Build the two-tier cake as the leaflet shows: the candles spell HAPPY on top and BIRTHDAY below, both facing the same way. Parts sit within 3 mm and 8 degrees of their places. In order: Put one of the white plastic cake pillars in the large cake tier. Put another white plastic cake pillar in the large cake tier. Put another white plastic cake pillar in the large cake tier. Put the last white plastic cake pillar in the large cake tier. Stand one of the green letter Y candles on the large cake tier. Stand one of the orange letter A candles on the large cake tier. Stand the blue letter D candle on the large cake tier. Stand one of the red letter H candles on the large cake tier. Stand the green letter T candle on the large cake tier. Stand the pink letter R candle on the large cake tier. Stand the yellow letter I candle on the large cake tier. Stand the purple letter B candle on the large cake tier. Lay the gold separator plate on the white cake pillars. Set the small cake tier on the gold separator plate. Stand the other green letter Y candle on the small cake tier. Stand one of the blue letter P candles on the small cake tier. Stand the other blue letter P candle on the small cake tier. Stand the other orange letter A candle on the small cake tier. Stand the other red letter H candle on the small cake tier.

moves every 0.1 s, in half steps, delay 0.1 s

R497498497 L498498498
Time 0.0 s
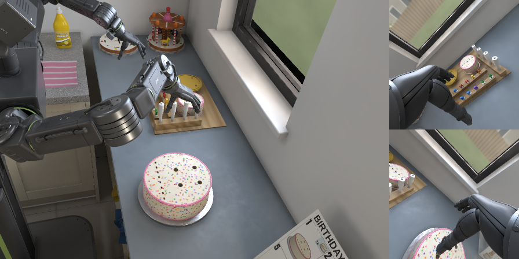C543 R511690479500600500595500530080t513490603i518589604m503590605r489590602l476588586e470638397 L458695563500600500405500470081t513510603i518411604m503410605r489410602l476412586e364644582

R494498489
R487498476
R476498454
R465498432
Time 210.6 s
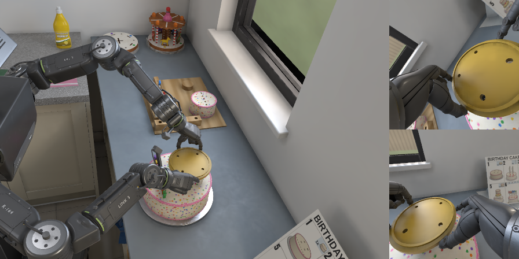C543 R518722430515573566597500477049t511497605i512581606m505536558r492534551l482533547e439692348 L521722463500600509400500497042t511496605i512421606m506463558r492465551l482466546e443663511

hold
hold
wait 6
R497504505 L497500505
R498506509 L497504507
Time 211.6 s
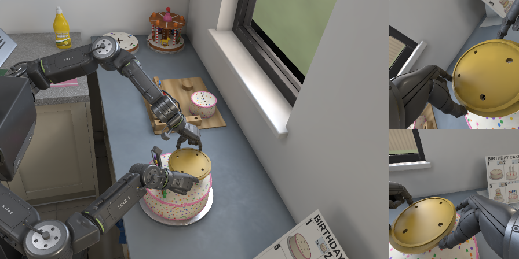C543 R518722430515573566597500477049t511497605i512581606m505536558r492534551l482533547e439692348 L521722463500600509400500497042t511496605i512421606m506463558r492465551l482466546e443663511

R496510509 L497510507e502502498
R497512507500502500500 L499514504
R497514505 L498514502
R497514503 L498512500
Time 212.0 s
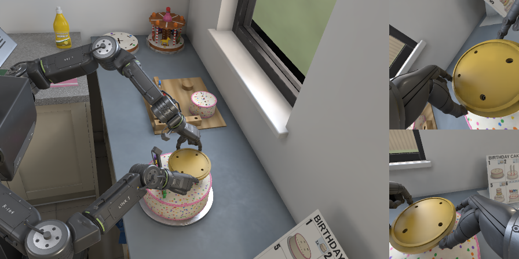C543 R518724431516573566597500477049t511497605i512581606m505536558r492534551l482533547e439693349 L521724464500600509400500497042t511496605i512421606m506463558r492465551l482466546e443663511

R497510503 L496508501
hold
hold
L498500502
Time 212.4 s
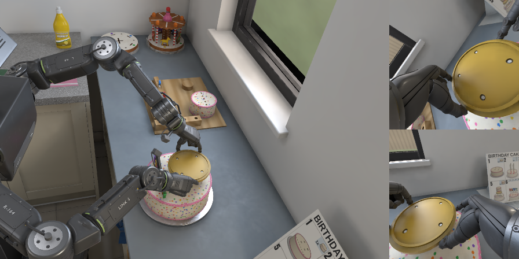C543 R518726431516573566597500476049t511497605i512581606m505536558r492534551l482533547e439694349 L521725464500600509400500497042t511496605i512421606m506463558r492465551l482466546e444663511

R498500502
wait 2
R498500500t501502500i500498500 Lt501499500i500502500
Rt499500500i499500500 L497500505t501505500i500497500m500500502r500500502l501501502
R497500497t500499500i500501500 L497500507t501512499i500492498m500500504r500500503
Rt500498500i500502500 L498500509t502514498i501491498m500500505l500501503
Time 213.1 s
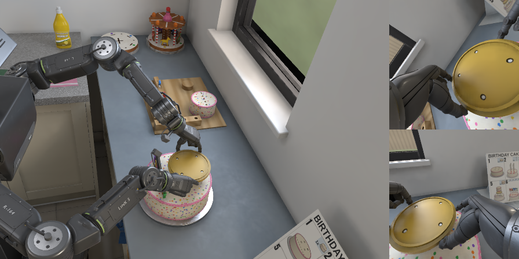C543 R518726431516573566597500477050t511497605i511582606m505536558r492534551l482533547e439694349 L521726464500600509400500497048t512501605i512418606m506463559r492466553l482467547e444663512

R497500495t501497500i501503500 Lt501510498i501493498l500501502
R497496497t501494499i501505499m500500502r500500502l500500501 L497494507r500500502l500500501
R497478497t501495499i501505499m500500503 L497478505l501500501
R496460499t501496499m500500504l500500502e502478502 L499460504
